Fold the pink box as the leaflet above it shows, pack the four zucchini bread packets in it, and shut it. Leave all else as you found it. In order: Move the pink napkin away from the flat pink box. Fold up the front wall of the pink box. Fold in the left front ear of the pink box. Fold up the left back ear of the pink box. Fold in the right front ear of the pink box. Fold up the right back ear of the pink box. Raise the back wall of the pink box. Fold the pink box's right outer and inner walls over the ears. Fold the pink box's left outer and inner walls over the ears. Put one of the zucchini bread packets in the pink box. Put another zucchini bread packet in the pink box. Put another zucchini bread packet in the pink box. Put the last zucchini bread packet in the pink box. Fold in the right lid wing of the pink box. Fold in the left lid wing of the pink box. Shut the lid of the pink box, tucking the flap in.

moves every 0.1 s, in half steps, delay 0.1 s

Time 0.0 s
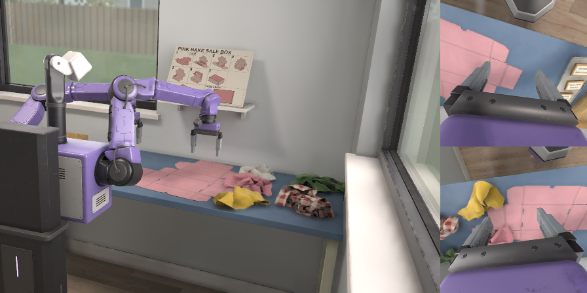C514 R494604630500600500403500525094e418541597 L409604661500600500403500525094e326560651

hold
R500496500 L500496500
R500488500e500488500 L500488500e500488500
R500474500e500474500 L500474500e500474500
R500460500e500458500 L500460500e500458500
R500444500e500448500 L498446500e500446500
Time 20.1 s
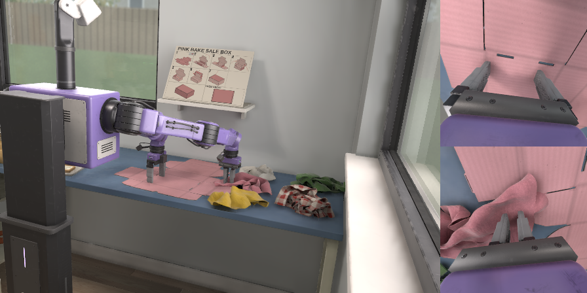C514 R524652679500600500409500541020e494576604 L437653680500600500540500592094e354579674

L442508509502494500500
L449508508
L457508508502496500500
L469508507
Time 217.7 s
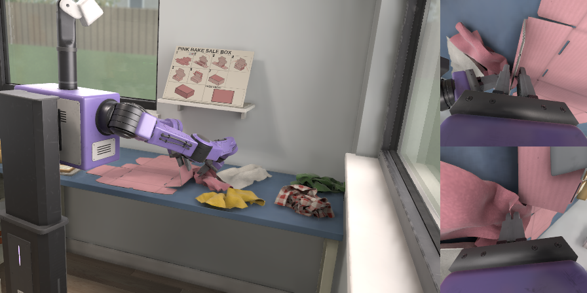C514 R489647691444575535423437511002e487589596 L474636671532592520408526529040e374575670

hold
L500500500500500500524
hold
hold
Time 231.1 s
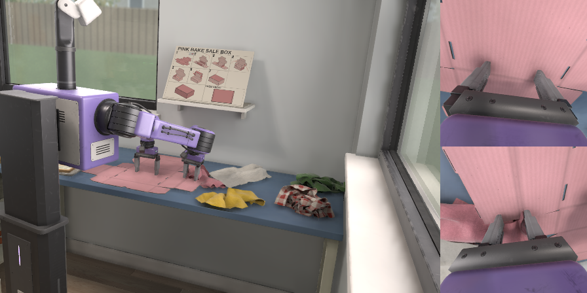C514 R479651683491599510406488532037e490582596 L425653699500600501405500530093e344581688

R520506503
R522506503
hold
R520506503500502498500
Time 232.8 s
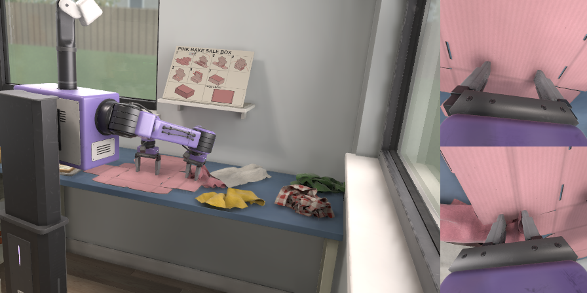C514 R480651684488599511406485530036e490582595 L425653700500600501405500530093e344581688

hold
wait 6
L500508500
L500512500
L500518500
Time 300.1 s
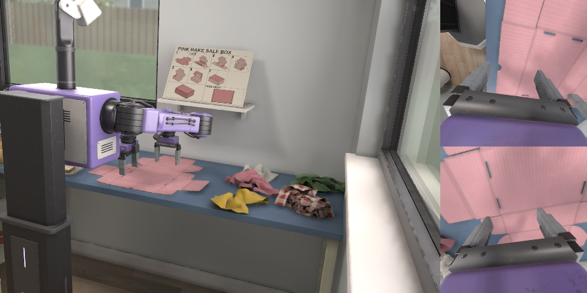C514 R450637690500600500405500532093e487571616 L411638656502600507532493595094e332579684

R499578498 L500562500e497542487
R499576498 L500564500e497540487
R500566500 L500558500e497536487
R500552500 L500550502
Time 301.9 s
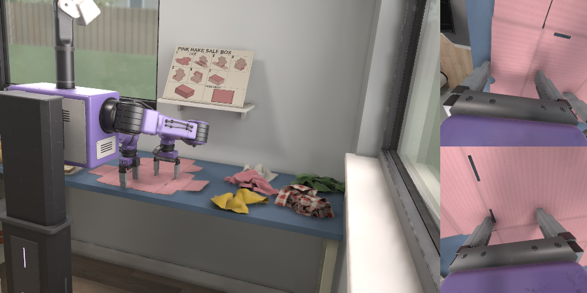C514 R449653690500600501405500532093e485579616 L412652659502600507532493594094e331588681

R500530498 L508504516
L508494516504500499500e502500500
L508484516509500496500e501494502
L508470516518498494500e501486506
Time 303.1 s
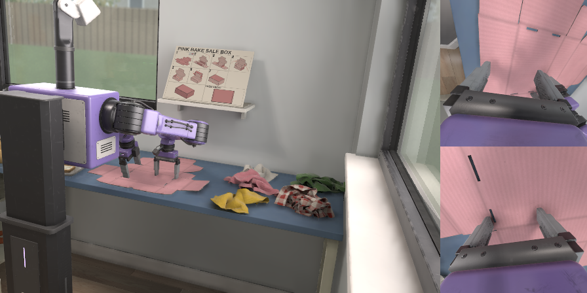C514 R449653690500600501406500533093e485579616 L414636666511594532530466589094e332579684

L488470567488500505500
L483482570482500506500e461494509
L483492572478500507500e461500507
L483502572476500506500e464510504
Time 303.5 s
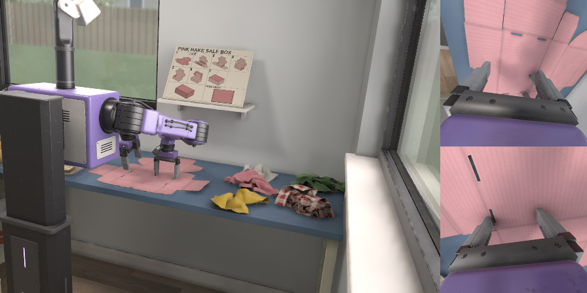C514 R449653690500600501406500533093e485579616 L411632675508596525531474591094e327576685

L486510573475500508500e477512501
L495520571475500508500
L506530569477500509500
L513538565482500506500
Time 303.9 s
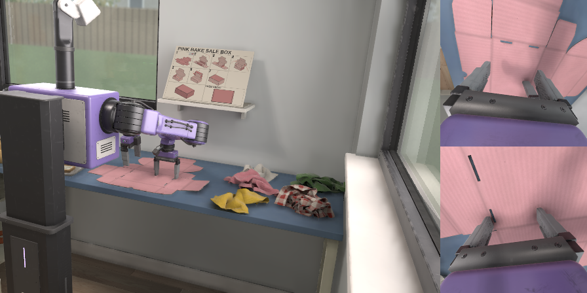C514 R449653690500600501406500533093e485579616 L410634686504599513532487594094e324578685

L518546562486500505500
L519554558e526528488
L518560552e524532485
L517560541e520532486
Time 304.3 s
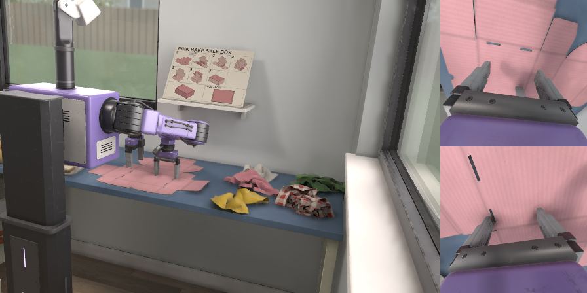C514 R449653690500600501406500533093e485579616 L412641694502600506532493594094e328581684

L511552531e515526489
L508530516
L501504504
L496470485
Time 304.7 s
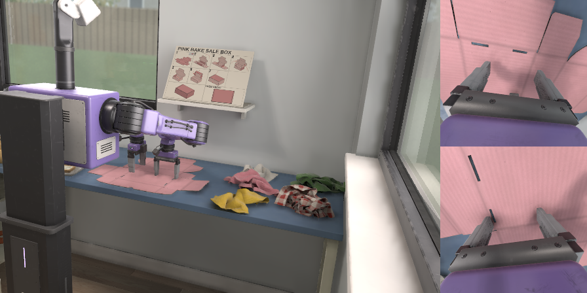C514 R449653690500600501406500533093e485579616 L413647697502600507532493594094e330584683

L490446467
L484436449e474470514
L481436434e474470512
L485440426e483472510
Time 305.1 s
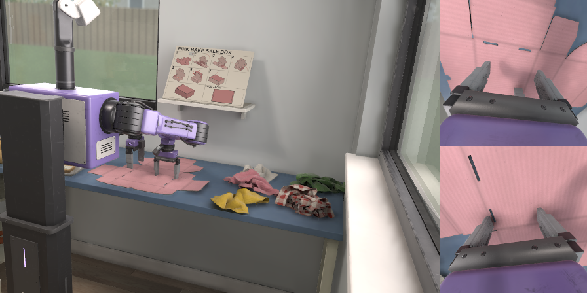C514 R449653690500600501406500533093e485579616 L411638691503600507532492594094e326580685

L493442428
L501446438
L505452454
L507466473
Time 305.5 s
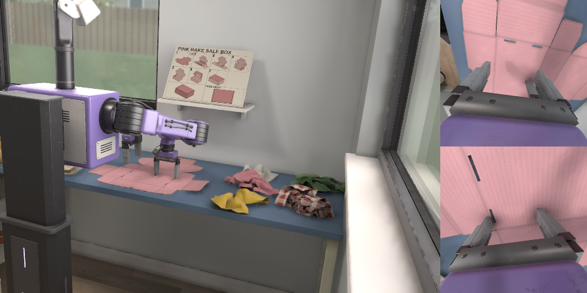C514 R449653690500600501406500533093e485579616 L410629680503600507532492594094e326575686

L505482487
hold
hold
hold
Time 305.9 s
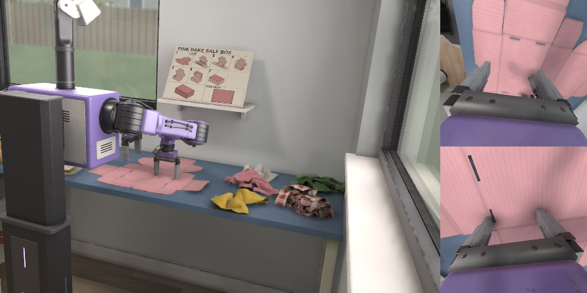C514 R449653690500600501405500533093e485579616 L411627678502600507532493594094e326573686

hold
hold
L503502505
L504504507
L506504510
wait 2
L503504505
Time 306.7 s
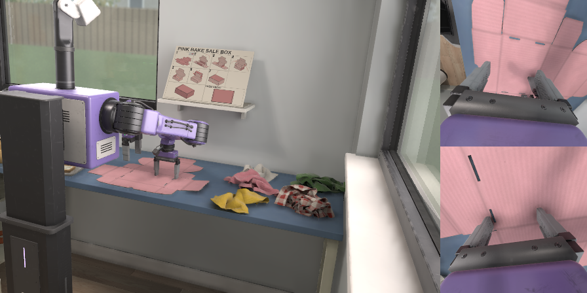C514 R449653690500600501405500533093e485579616 L411627679502600507532493594094e327573686

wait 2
L503514488e503514497
L503528472
L504548450
L504562433
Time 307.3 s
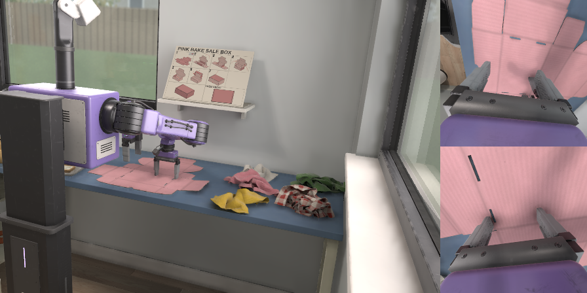C514 R449653690500600501405500533093e485579616 L411629677502600507532493594094e327575686

L505572421e515540487
L504578417e518546484
L504578425e519548482
L503576435e517544481
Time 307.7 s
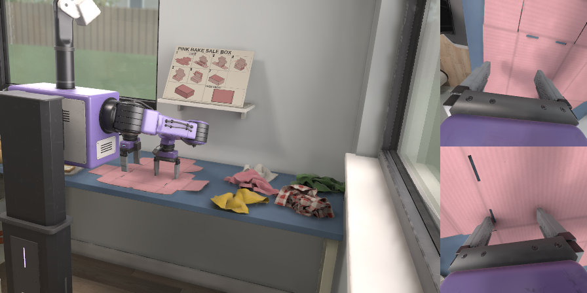C514 R449653690500600501405500533093e485579616 L411639665502600507532493594094e330581683

L504570460e510540484
L504566483e506536485
L505552503e501530488
L506540516
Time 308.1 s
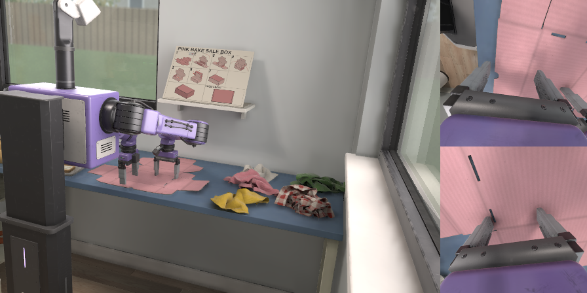C514 R449653690500600501405500533093e485579616 L412650658502600507532493594094e332587681

L509524521
L510512525
L510506527
L511506530
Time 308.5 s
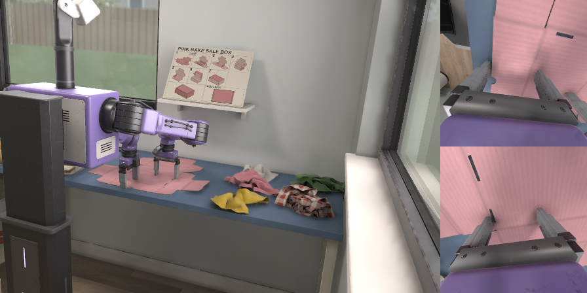C514 R449653690500600501405500532093e484579616 L412653660502600506533494594094e332588680

hold
hold
hold
L509504523
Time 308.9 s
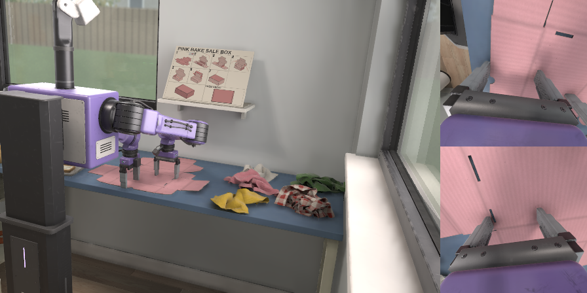C514 R449653690501600502406500533093e484579616 L412653660501600504533496594094e332588680

hold
hold
R499530494496498501500 L509500523
L509494523509498496500
L510482525516498494500
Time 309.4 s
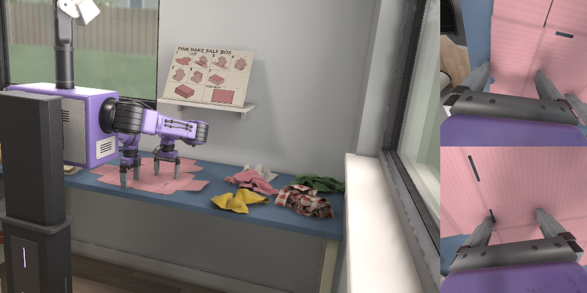C514 R450653691500600502406500533093e485579616 L412653661501600504534495594094e332588681

L511470521523498491500e498482508
L509458521531496489500e500476510
L510450519536496486500e502472511
L511442523538496487500e503468511
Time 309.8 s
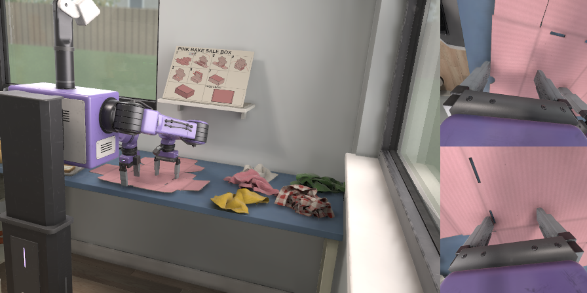C514 R450653691501600501406500533093e484579616 L413648662505599516533483593094e332585682

L512436528536498486500
L513434540527498490500
L512436552
L505446565505498495500
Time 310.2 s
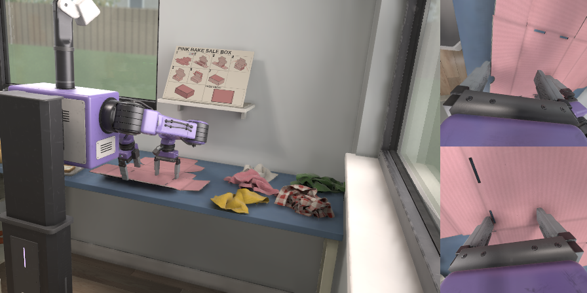C514 R450653691500600502406500533093e484579616 L414638664510595529532469589094e332579684

L496460575498498500500e468480513
L487474579489498503500e460490511
L482484582484498506500e461494509
L480494582480498507500e464500506
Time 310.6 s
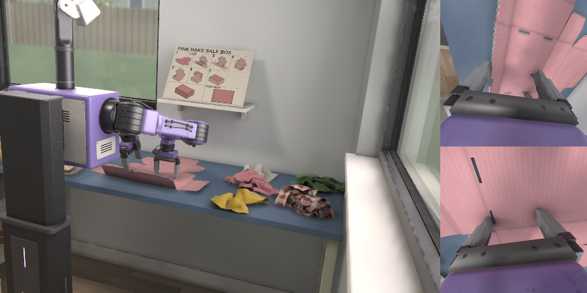C514 R449653690500600501406500534093e484579617 L412633674509596526532473591094e328577685

L482504582480498507500e470504503
L491514580477500509500e484510500
L500522578477500509500e503514497
L509534574480500507500
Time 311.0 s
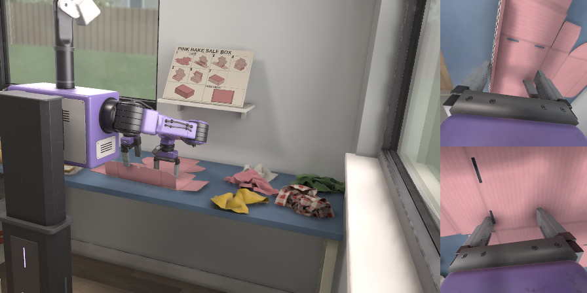C514 R449653690500600501406500534093e484579617 L410634685505599514532485594094e324578685

L516542572484500506500
L519552566
L518560560
L517564549e526532486
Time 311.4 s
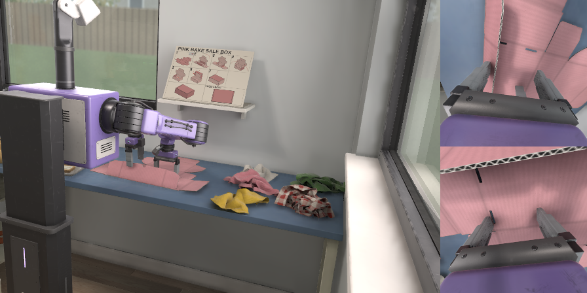C514 R449653690500600501406500534093e484579617 L412640694502600506532493594094e328581684

L513560538
hold
L503524513
L497494495
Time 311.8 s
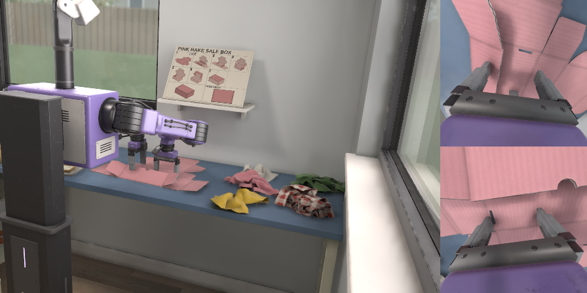C514 R449653690500600501406500534093e484579617 L414645698503600504533495594094e330583683

L491470477
L484450455e472476514
L480440438e470472513
L485438426502500500500e481470512
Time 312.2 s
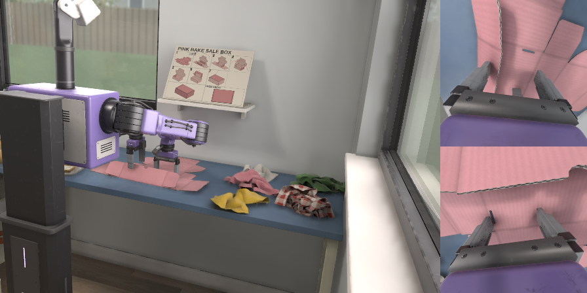C514 R449653690500600501406500534093e484579616 L412639693503600506533493594094e327581684

L491438426e489468510
L500442434
L506448450
L508462469
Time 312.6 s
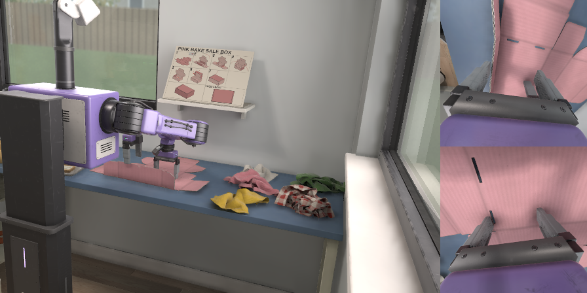C514 R449653690500600501406500533093e484579616 L410630682503600507532493594094e326576686

hold
hold
hold
hold
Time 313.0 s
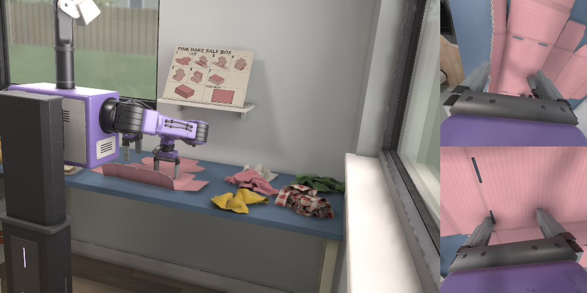C514 R449653690500600501406500533093e484579616 L411627680502600507533493594094e327574686

hold
L490504500491486496492
L476506496482472491477
L457508490468450486500e425516504
L444508486459434482485e399524500
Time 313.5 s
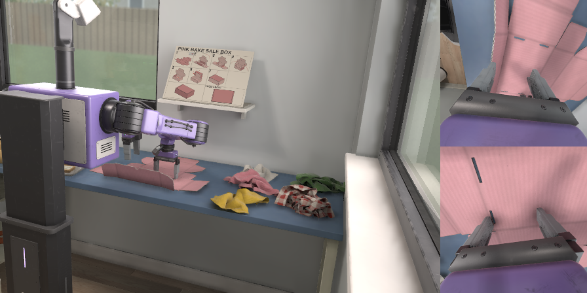C514 R449653690500600501406500533093e484579617 L409627679505600502525496597071e322574687

L434508482451422480500e378528493
L431506481447416479485e364528483
L430506483446414479500e357528471
L430504483446412477485e354526458
